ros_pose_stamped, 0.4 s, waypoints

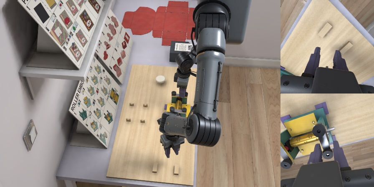R 127 -65 136, 0 0 -100, -11 -99 0, 28. L 153 305 117, 0 0 -100, 87 50 1, 32. Base. Camera 109 1310 1498, 12 -70 -71, -99 -14 -3
right_pose: {position: {x: 0.1268, y: -0.0645, z: 0.1356}, orientation: {x: -0.998, y: 0.056, z: 0.002, w: 0.001}}
right_gripper: {position: 0.0281}
left_pose: {position: {x: 0.1528, y: 0.3047, z: 0.1174}, orientation: {x: 0.501, y: 0.866, z: 0.003, w: 0.001}}
left_gripper: {position: 0.0325}
base: {forward: 0.0000, left: 0.0000, turn_left: 0.000}

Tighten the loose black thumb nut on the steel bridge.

right_pose: {position: {x: 0.0956, y: -0.0565, z: 0.1354}, orientation: {x: -0.998, y: 0.055, z: 0.001, w: -0.001}}
left_pose: {position: {x: 0.1527, y: 0.3044, z: 0.1173}, orientation: {x: 0.501, y: 0.866, z: 0.002, w: 0.001}}
